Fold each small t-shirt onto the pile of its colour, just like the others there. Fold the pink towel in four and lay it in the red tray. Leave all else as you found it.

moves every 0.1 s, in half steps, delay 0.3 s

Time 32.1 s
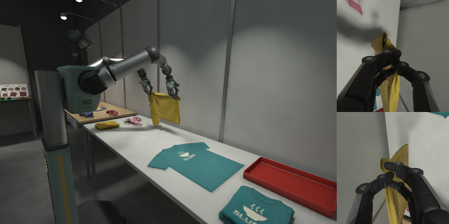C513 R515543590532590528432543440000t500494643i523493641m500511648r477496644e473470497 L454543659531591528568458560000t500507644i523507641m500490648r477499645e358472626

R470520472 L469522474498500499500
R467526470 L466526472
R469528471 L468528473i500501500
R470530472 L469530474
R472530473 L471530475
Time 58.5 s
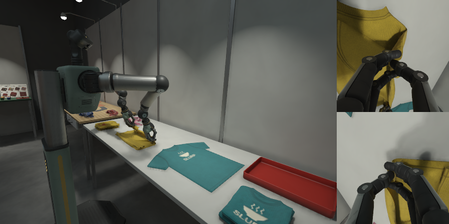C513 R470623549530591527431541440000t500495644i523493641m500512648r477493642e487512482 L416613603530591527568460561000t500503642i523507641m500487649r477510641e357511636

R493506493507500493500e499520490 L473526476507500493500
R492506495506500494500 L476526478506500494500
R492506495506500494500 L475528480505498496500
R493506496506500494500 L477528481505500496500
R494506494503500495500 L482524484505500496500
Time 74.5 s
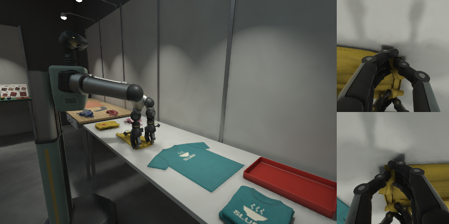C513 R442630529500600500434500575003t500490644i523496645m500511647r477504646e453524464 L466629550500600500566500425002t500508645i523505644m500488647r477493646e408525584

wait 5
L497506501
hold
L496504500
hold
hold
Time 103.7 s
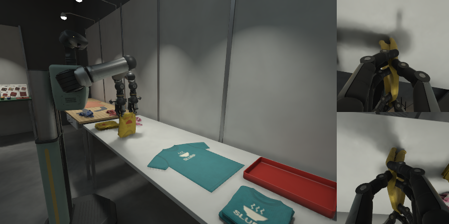C513 R402578578500600500418500558005t500491645i523498644m500513648r477506646e434479517 L421578607501600500582499442003t500506643i523502644m500485646r477493646e367480649

R510472499499470497500 L486470508501470498500e475478503
R515474495499470494500 L486474503500470496500e477492507
R521476492499470494500 L486476503499470494500e475498510
R525480490499470494500 L488480504499468494500
R528482489499470494500 L490482501499470494500
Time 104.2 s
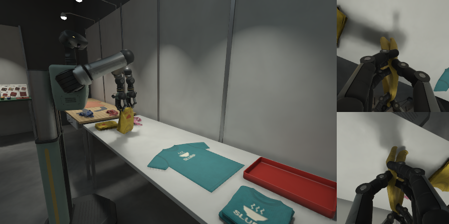C513 R405568579504600500405503530005t500491645i523498644m500513648r477506646e431471515 L416569611503600500595497470003t500506643i523502644m500485646r477493646e358475651

R528484489499470494500 L490484496499470494500
R530488490499470494500 L492488495499470494500
R529490492500470493500 L492490495501470494500
R529492492501470494500 L493492493501470494500e492486497
R526494493501470494500 L494492491501470494500e494476491
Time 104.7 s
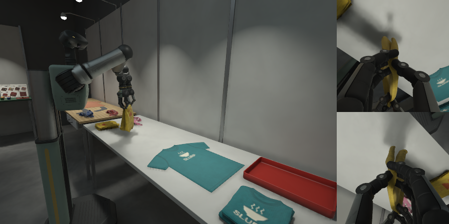C513 R412565577508600500400508504005t500491645i523498644m500513648r477506646e430466511 L414565611508600500600492496003t500506643i523502644m500485646r477493646e352475654

R529494492501470494500 L493494489501470494500e498482492
R530496493503470492500 L494496487501470494500e503492495
R529496495503470492500 L496496488501472494500
R524498496501476494500 L496496488501476494500
R517498496500484496500 L496498491500482496500
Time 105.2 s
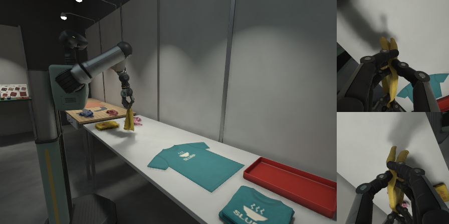C513 R421564576514599504404514476004t500491645i523497644m500513648r477506646e431463506 L413564609513599504596486524003t500506642i523502644m500485646r477493646e350471653

R509498496499492497500
L498498496
hold
R498498496
hold
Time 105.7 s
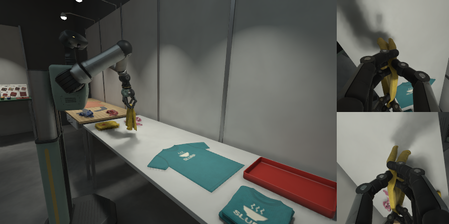C513 R425563576516598506409518464004t500491645i523497644m500513648r477506646e431462505 L412563608516599506592483536003t500506642i523502644m500485646r477493646e351471652

hold
hold
R499498494 L499498497
hold
hold
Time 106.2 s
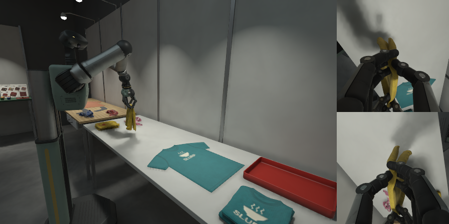C513 R425563576516598506408518464004t500491645i523497644m500513648r477506646e431462505 L412563608516599506592483536003t500506642i523502644m500485646r477493646e351471652

hold
hold
hold
B499504502
B495512507
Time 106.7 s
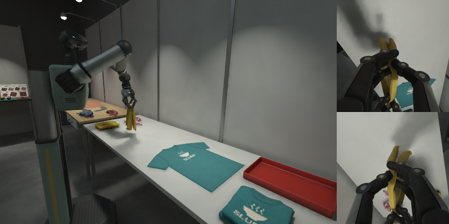C513 R425563575516598506408518464004t500491645i523497644m500513648r477506646e431462504 L413563608516599506592483536003t500506642i523502644m500485646r477493646e351471652

B491522513
B487531519
B484540525
B480547530
B478553533
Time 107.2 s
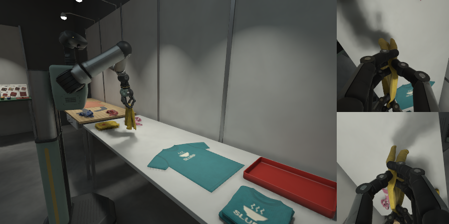C513 R418563584516598507410517461004t500491645i523497644m500513648r477506646e425462514 L404563616515599507591483539003t500506642i523502644m500485646r477493646e340471659

B476557535
B475560537
B474561538
B474560538
B475558536
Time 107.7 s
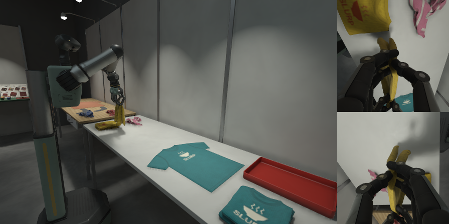C513 R381563621515598509416517448004t500492645i523497644m500513648r477506646e402462548 L363563651514599509584483551003t500506642i523502644m500485646r477493646e299471681

B477554534
B479549531
B482543526
B486535522
B490526517
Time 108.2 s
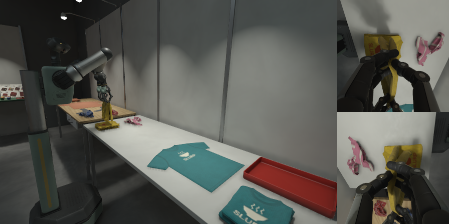C513 R343563649514598511424518438004t500492644i523497644m500513648r477506646e374462580 L322563676514599510577483562003t500506642i523502644m500485646r477493646e254470699

B494516511
B497508504
hold
R503498495
hold
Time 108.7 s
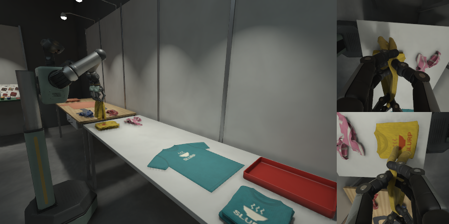C513 R330563658514598511426518435004t500492644i523497644m500513648r477506646e361462592 L307563684513599511574483565003t500506642i523502644m500485646r477493646e235470704

hold
hold
L497498498
hold
hold
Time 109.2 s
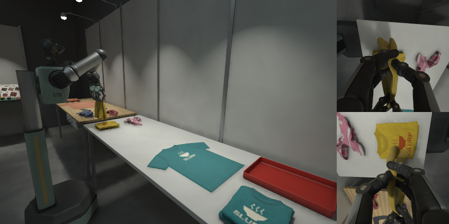C513 R331563657513598511426518435004t500492644i523497644m500513648r477506646e361462593 L308563684513599511574483565003t500506642i523502644m500485646r477493646e235471704

hold
hold
hold
hold
hold
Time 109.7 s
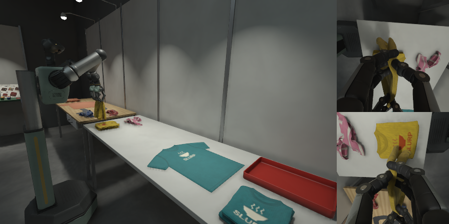C513 R331563657513598512426518435004t500492644i523497644m500513648r477506646e361462593 L308563683513599511574483565003t500506642i523502644m500485646r477493646e235471704

hold
hold
hold
hold
hold
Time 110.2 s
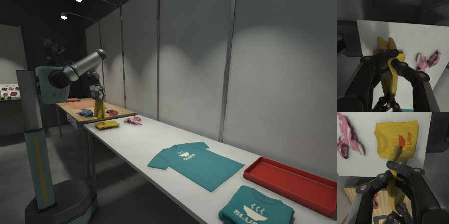C513 R331563657513598511426518435004t500492644i523497644m500513648r477506646e361462593 L308563683513599511574483565003t500506642i523502644m500485646r477493646e235471704

hold
hold
hold
hold
hold
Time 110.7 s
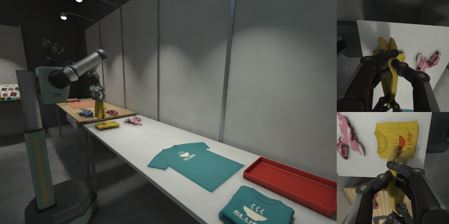C513 R331563657513598511426518435004t500492644i523497644m500513648r477506646e361462593 L308563683513599511574483565003t500506642i523502644m500485646r477493646e235471704

hold
hold
hold
hold
hold
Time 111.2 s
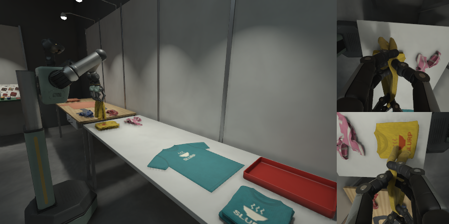C513 R331563657513598511426518435004t500492644i523497644m500513648r477506646e361462593 L308563683513599511574483565003t500506642i523502644m500485646r477493646e235471704

hold
hold
hold
hold
R509498496 L509498496
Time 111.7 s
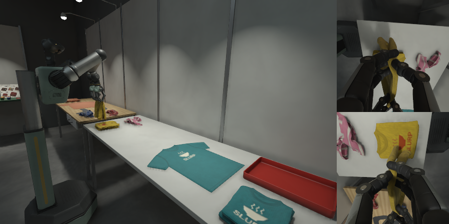C513 R331563657513598511426518435004t500492644i523497644m500513648r477506646e361462593 L308563683513599511574483565003t500506642i523502644m500485646r477493646e235471704

R519498496503500499500 L519498496501500498500
R534498495506500499500 L534498495500500496500
R542500493506500499500 L543498496501502494500
R545500495506500499500 L544498497501502494500
R542498498506500499500 L543498499501500494500
R542498498506500499500 L542500498500500496500
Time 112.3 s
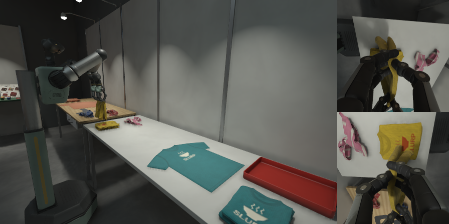C513 R337563657514598514426520435004t500492644i523497644m500513648r477506646e364462589 L314563683515598511574481564003t500506642i523502644m500485646r477493646e240470704

R543498499506500499500 L540498499501502494500
R543498499506500499500 L542498500501502494500
R542500500506500499500 L544498502501502494500
R542500500506500499500 L542500500501500494500
R541500502506498499500 L541498502500500493500e525500494
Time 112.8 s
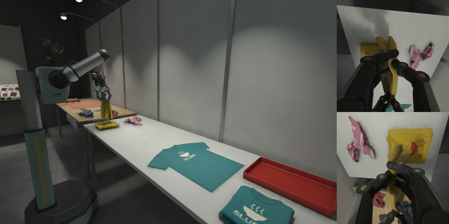C513 R350563658515597519427524436004t500492644i523497644m500513648r477506646e370463583 L327564684521597512574477563003t500506642i523502644m500485646r477493646e248471703

R540498504506498499500 L540498504500502493500
R540500504506500499500 L542498505501502494500
R542500505507502497500e510504487 L543500506503500495500
R545502507505502496500 L547502508503500495500
R549504509505500496500 L547504511503502495500
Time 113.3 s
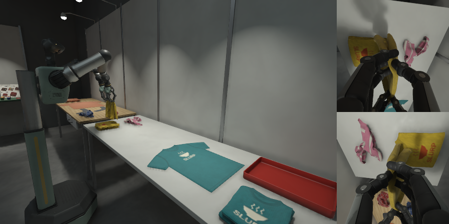C513 R361564659516596523427527437004t500492644i523497644m500513648r477505646e375465578 L338564685525596512573473563003t500506642i523502644m500485646r477493646e254471702

R549506512505500496500 L548506514503502495500
R546508513503500495500 L550508515504500493500
R545510511503502495500 L546510513506500494500
R539512510505502496500 L539512510505502496500
R531514507506500494500 L531514507503502495500
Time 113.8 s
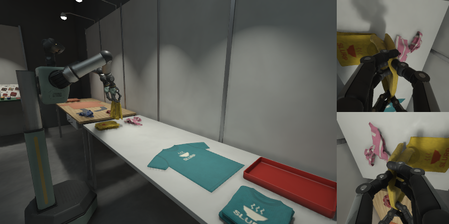C513 R374566663520594527428532439004t500492644i523497644m500513648r477505646e378467576 L352566689530594515572468561003t500506642i523502644m500485646r477493646e263474700

R520518503506500494500 L520518503504500493500
R508522498503502495500 L510522499504500493500e513510499
R500532496503500495500 L500532496505500496500
R494540494506500494500e504518509 L494538494505500496500
R490536489505500496500 L487536490503500495500
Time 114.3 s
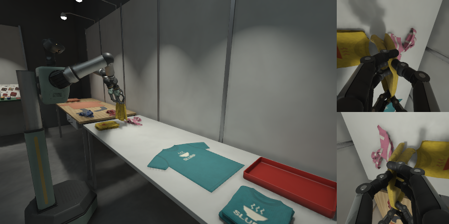C513 R382571665524592530429538441004t500492644i523497644m500513648r477505646e380471577 L360571691534592518571462559003t500506642i523502644m500485646r477493646e269477699

R482526484502500497500 L482526484503500495500
R471518475502500497500 L471520475502500497500
R465516466502500497500 L464516468502500497500
R465516466502500497500 L464516468502500497500
R467520470 L465518469
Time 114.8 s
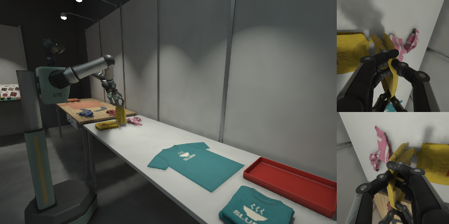C513 R378579661527590533430542442004t500492644i523497644m500513648r477505646e381474578 L356579688537590521570458558003t500506642i523502644m500485646r477493646e269481700

R469522471501500498500 L469522471501500498500
R472522473 L471522475
R471522475501500498500 L471524475e504508500
R471524475 L471524475
R472526473 L471524475
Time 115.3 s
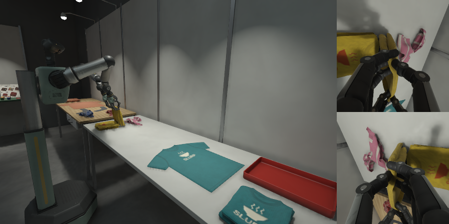C513 R369586653529589534431544443004t500492645i523497644m500513648r477505646e381476578 L347586680539589522569455557003t500506642i523502644m500485646r477493646e267483702

R473524476e495510516 L473524476501500498500
R478520482501500498500 L478520482
R485514486 L483516485
R492508490
R496502495
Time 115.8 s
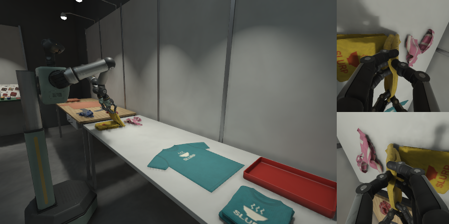C513 R363592648530589535432545443004t500492644i523497644m500513648r477505646e380479582 L341592675540589523568455557003t500506642i523502644m500485646r477493646e268486702

L498498499
hold
hold
hold
R498498499 L498498499
R497498501
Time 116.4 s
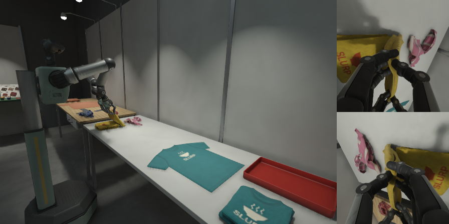C513 R362593647530589535432545443004t500492645i523497644m500513648r477505646e380479582 L339593674540589523568455557003t500506642i523502644m500485646r477493646e269487702

hold
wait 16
L497498498
R494502494 L493502496
R489506488 L487506490
R482512484 L482512484503500499500
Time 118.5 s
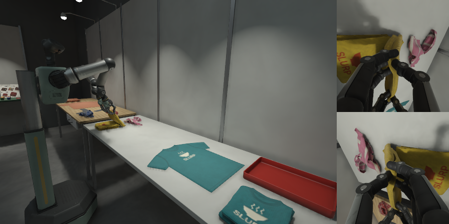C513 R361593647530589535432545443004t500492644i523497644m500513648r477505646e380479583 L339593674540589523568455557003t500506642i523502644m500485646r477493646e268487702

R479516480501500498500 L478516479
R478518479 L476518478
R476520478 L475520480
R476520478 L477520481501500498500
R478518479503500499500 L477520481
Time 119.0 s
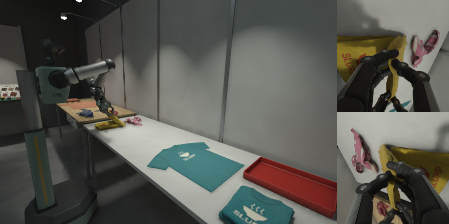C513 R357597643530589535432546443004t500492645i523497644m500513648r477505646e380482585 L335597670540589524568454557003t500506642i523502644m500485646r477493646e270489702

R478520479 L476520478e515512495
R478522479 L478520479
R479520480501500498500 L477520481501500498500
R478520482 L477522481
R477522481501500498500 L478522482501500498500
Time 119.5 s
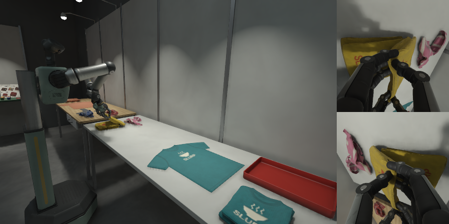C513 R350603638531588536432547444004t500492645i523497644m500513648r477505646e378487590 L328603664541588524568453556003t500506642i523502644m500485646r477493646e274493701

R478522482e483520527 L478522482503500499500e509536496
R478524482502500497500 L478522482504500498500e505550503
R478522482 L478522482
R478522482501500498500 L478522482501500498500
R480522483501500498500 L479524480501500498500
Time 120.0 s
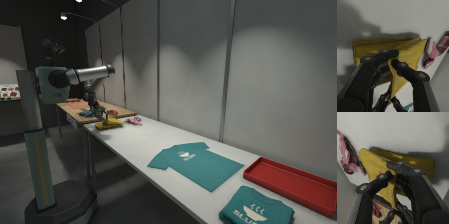C513 R345609634532587537433549444004t500492645i523497644m500513648r477505646e374492597 L323609660542587525567451555003t500506642i523502644m500485646r477493646e277502701

R479524480 L479524480e503542499
R481524481 L478524482e492552502
R478524482 L478522482e497544501
R480522483 L480522483e504532493
R483520485 L483518485e505524492
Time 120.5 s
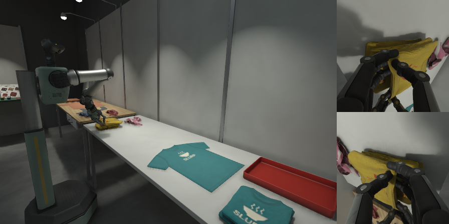C513 R340615629533587538433550445004t500492645i523497644m500513648r477505646e369500603 L318616656543586526567450555003t500506642i523502644m500485646r477493646e279513700

R489514488 L487514487
hold
R496504495t500512494
hold
hold
